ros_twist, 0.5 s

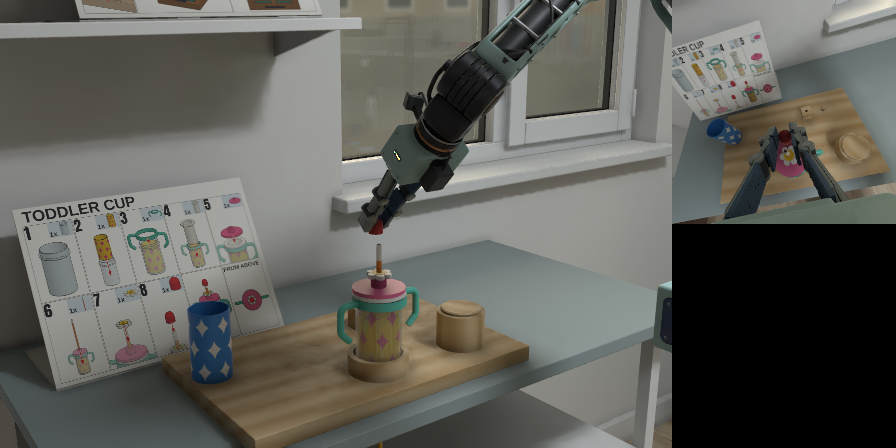R 497 274 1070, 68 0 -73, 0 -100 0, 21. Camera -408 983 1362, 79 -55 -25, -58 -82 -2

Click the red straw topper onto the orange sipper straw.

twist: {linear: {x: -0.032, y: 0.014, z: -0.008}, angular: {x: 0.00, y: 0.00, z: 0.00}}
gripper: {position: 0.013}
